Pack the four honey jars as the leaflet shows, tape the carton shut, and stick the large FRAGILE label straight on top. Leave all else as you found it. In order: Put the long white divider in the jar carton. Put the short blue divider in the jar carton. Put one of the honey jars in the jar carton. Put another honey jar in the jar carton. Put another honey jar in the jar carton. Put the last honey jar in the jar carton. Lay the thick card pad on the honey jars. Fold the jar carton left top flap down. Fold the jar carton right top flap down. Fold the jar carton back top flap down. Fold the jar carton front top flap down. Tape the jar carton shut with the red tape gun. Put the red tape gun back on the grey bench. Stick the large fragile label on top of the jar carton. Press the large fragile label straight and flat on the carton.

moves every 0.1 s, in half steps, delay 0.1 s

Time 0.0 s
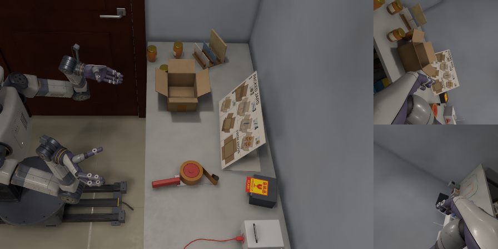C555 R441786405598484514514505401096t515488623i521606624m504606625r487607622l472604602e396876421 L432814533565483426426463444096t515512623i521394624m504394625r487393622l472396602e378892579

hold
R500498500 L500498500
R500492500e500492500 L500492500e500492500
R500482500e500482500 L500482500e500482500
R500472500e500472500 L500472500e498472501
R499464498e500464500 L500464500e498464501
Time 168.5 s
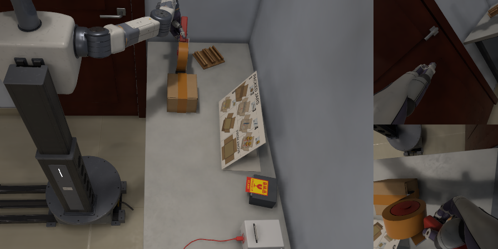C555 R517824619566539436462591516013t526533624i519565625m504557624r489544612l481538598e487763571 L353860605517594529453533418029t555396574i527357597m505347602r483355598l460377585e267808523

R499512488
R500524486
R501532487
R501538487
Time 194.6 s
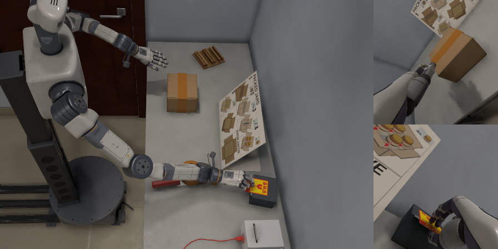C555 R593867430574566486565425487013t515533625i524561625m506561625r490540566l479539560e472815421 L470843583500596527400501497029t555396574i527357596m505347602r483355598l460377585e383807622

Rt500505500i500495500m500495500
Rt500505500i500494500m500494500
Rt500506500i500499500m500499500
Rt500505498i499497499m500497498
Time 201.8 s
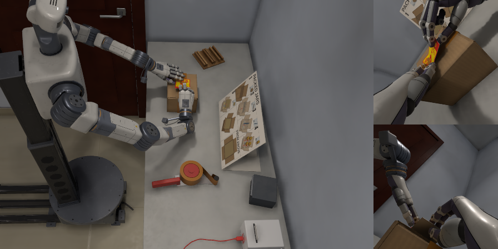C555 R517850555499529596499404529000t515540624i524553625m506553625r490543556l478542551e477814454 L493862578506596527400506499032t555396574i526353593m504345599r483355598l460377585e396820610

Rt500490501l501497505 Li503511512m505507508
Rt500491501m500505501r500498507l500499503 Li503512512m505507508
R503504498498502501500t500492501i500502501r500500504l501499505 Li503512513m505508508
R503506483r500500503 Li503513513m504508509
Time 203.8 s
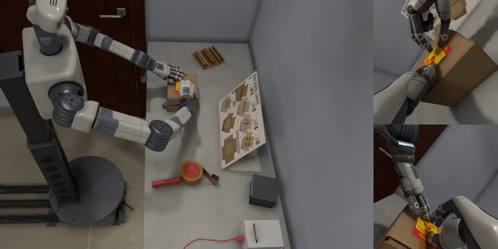C555 R518851555500574567499433574013t516534624i524562626m506562625r490540566l479539560e491792442 L493862578507596527400507499029t555396574i527356596m504347603r483355598l460377585e396820610

R502506499t499493501
R503478498t499490502 Lm505505505
R504448488t499488503 Lm505504504
R504426460t500493502
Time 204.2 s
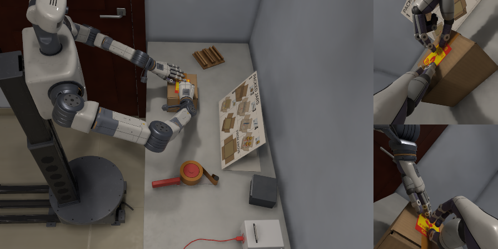C555 R517850554500574567499433574014t515532624i524562626m506562625r490540566l479539560e492790439 L493862578507596526400507500029t555396574i527356596m505347603r483355598l460377585e396820610

R503420432t501500500 Li500515514m504505504
R505432406t501503499
R504442394t500503499 Li500516514m504504504
R503454390e484444404 L492524503m504505506
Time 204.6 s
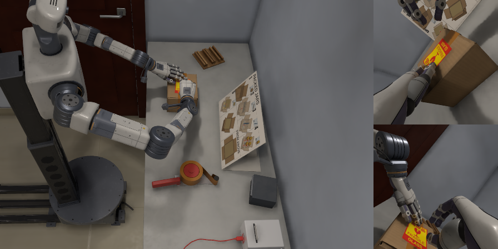C555 R518837542500574567499433574017t515530625i524562626m506562625r490540566l479539560e493782426 L493862578507596526400507500029t555396574i527356596m505348602r483355598l460377585e396820610

R502458396e478442410 Li501516514m504506506
R503474432 Lm504504505
R502490472 Lm504504504
Lm504503504
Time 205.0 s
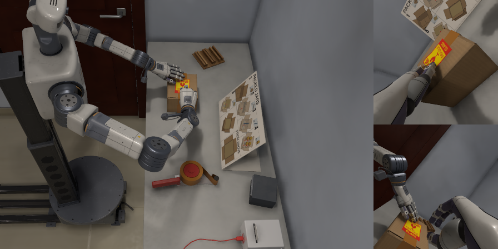C555 R518828523500574567500433574016t515531624i524562626m506562625r490540566l479539560e489772409 L493862577507596527400507500029t555396574i526357597m505348603r483355598l460377585e396820610

hold
Lm504503503
Lm504503503
Li502515514
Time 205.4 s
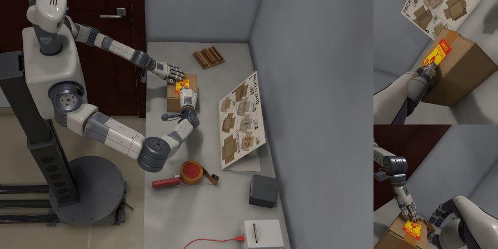C555 R518828522500574567499433574016t515531624i524562626m506562625r490540566l479539560e489772409 L493862577507596527400507500029t555396574i526357597m505347603r483355598l460377585e396820610

R506504505
R508506504
hold
Lm503503503
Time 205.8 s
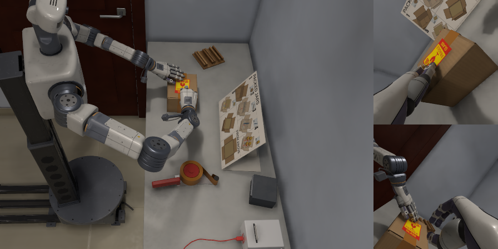C555 R518829523499574567499433574016t515531624i524562626m506562625r490540566l479539560e489772409 L493862577507596527400507499030t555396574i527356596m505347602r483355598l460377585e396820610

R504502502
Li502516515
hold
Li502517515m503503503e506508488
Le500522476
Le498528470
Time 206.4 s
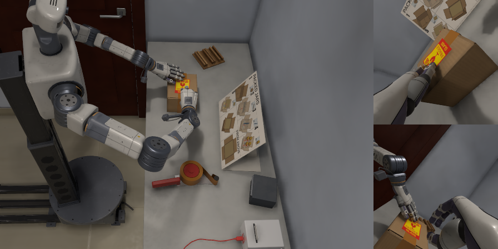C555 R518829523500574567499433574016t515531624i524562626m506562625r490540566l479539560e489772409 L493862577507596527400507500030t555396574i527356596m505347602r483355598l460377585e396820610

hold
Lm503502502
hold
hold
hold
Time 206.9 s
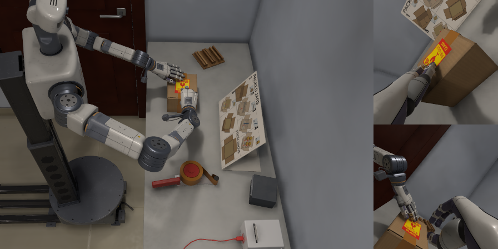C555 R518829523500574567499433574016t515531624i524562626m506562625r490540566l479539560e489772409 L493862577507596527400507500029t555396574i527356596m505347602r483355598l460377585e394824606

Le517488510
Li502517515e522476521
Lm502502503e525472524
hold
hold
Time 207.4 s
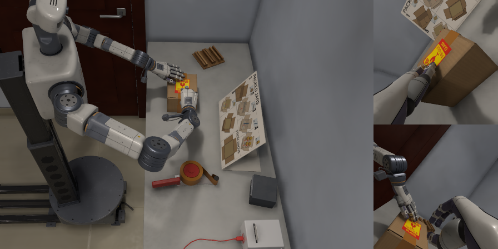C555 R518829523500574567499433574016t515531624i524562626m506562625r490540566l479539560e489772409 L493862577507596527400507500029t555396574i527356596m505347602r483355598l460377585e396820610

hold
Rt500490500i500511500m500511500 L501516504m502502501
Rt500478500i500519500m500523500 L510510503m502501501
Rt500478500i500520500m500520500 L520510498i502517515m502501501
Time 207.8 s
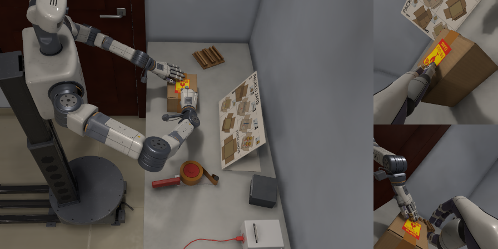C555 R518829523500574567499433574019t515530624i524564626m506564625r490540566l479539560e489772409 L494862577506596527400507500029t555396574i527357597m505347603r483355598l460377585e397820610

Ri500514500m500513500 L525514490m501501501
Rt500494500 L519518472i503512510m499499499
L510522456i505508507m498499498
L503524442i507505505m498498498
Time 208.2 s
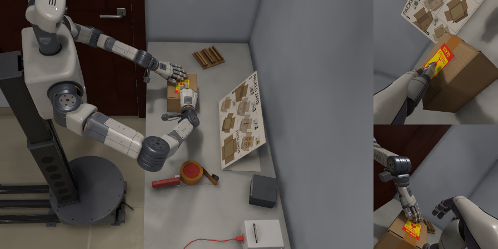C555 R518828523500574567499433574061t515508624i524584626m506585626r490540566l479539560e489772409 L497860575506596527400507499024t555396574i522365605m506348604r483355598l460377585e401820608

L500522434i509506506
L498518431i510507507
L495516435i512508507e535512466
L487516448i513508507
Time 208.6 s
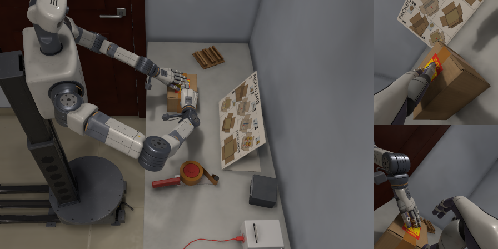C555 R518829523500574567499433574062t515508625i524585626m506585626r490540566l479539560e489772409 L498861564505596527400505498028t555396574i518360601m504346602r483355598l460377585e406824601

L475516461i514508507
L459516477
L449514490i513508508
L451514507i513509508
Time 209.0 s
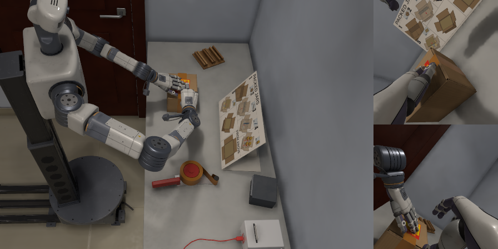C555 R519829523499574567499433574062t515508625i524585626m506585626r490540566l479539560e489772409 L495861557504596527400505498030t555396574i525357597m504346601r483355598l460377585e406826598

L462514522m501501501
L477514541i507512511
L486514554i502512512m501502502
L492514565i498511512m500502502
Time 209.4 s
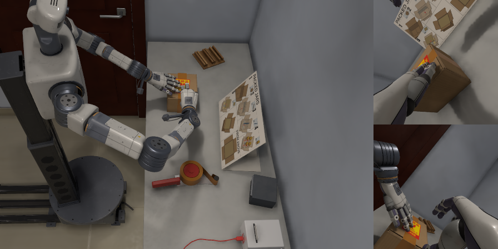C555 R519829523499574567499433574062t515508625i524585626m506585626r490540566l479539560e489772409 L489861559504596526400504500031t555396574i538355593m505346601r483355598l460377585e401825602

L494514571i494512513
L495514572i492512513
L495512569i491513514e487472534
L495496555i491513513m499501502
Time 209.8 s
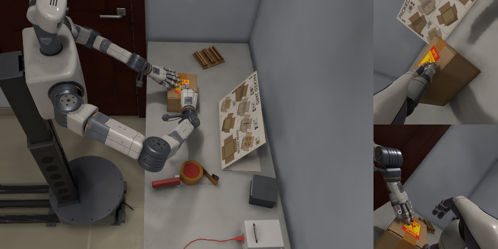C555 R518829523499574567499433574062t515508625i524585626m506585626r490540566l479539560e489772409 L488861572505596526400505501029t555396574i537356595m505347602r483355598l460377585e395820611

L492472540i492512513
L475446530i493512511m499500500
L457428533i497508507m500499499
L442422543i498496496
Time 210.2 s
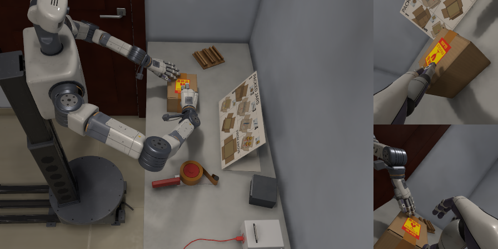C555 R519829523499574567499433574062t515508625i524585626m506585626r490540566l479539560e489772409 L486856579502596527400502500024t555396574i528367607m504348604r483355598l460377585e394816615

L437426557i499490491
L440436574i499489490
L446442587i500492493m500500499
L448448593
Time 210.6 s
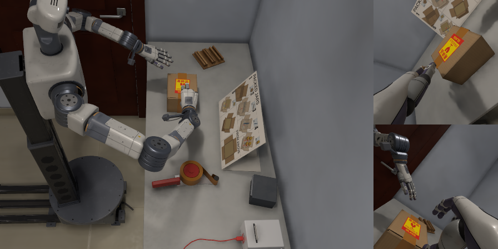C555 R519829523499574567499433574062t515508625i524585626m506585626r490540566l479539560e489772409 L475842589501596527400501500028t555396574i526360601m504346602r483355598l460377585e383804625

L450452589m500500499
L466468559i500499499
Li500501500m500500501
hold
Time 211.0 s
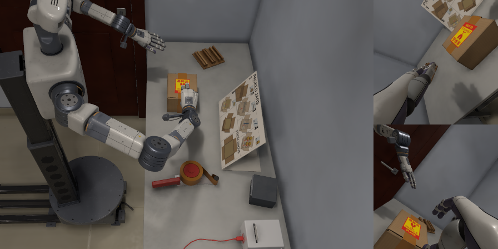C555 R518829523499574567499433574062t515508625i524585626m506585626r490540566l479539560e489772409 L466833605500596527400500500030t555396574i527356597m504347601r483355598l460377585e369783633

hold
Li500499499
Lm500500499
Lm500499499
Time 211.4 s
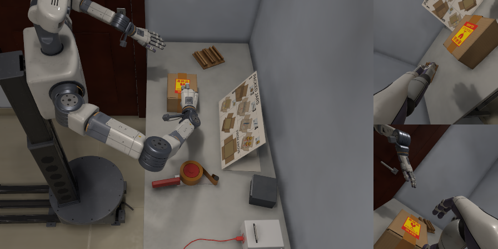C555 R519829523499574567499433574062t515508625i524585626m506585626r490540566l479539560e489772409 L466832605500596527400500499029t555396574i527357597m504346602r483355598l460377585e369783633

R496498498 Lm500500499
R494498499 L500500500
Lm500501501
hold
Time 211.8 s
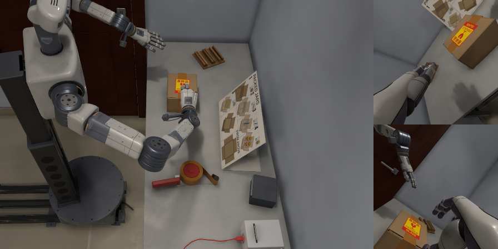C555 R518829523499574567499433574062t515508625i524585626m506585626r490540566l479539560e489772409 L465832605500596527400500499030t555396574i527356596m504347602r483355598l460377585e369783633

hold
R500500500
hold
hold
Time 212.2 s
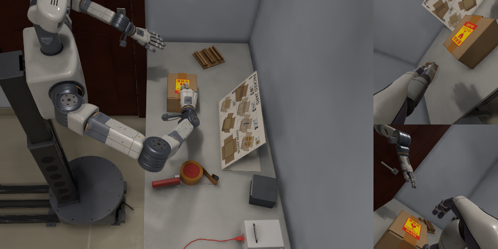C555 R518829523499574567499433574062t515508625i524585626m506585626r490540566l479539560e489772409 L465832605500596527400500499030t555396574i527356596m504347602r483355598l460377585e369783633

hold
hold
hold
hold
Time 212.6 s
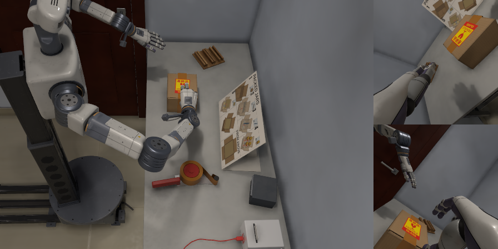C555 R518829523499574567499433574062t515508625i524585626m506585626r490540566l479539560e489772409 L465832605500596527400500499030t555396574i527356596m504347602r483355598l460377585e369783633

done
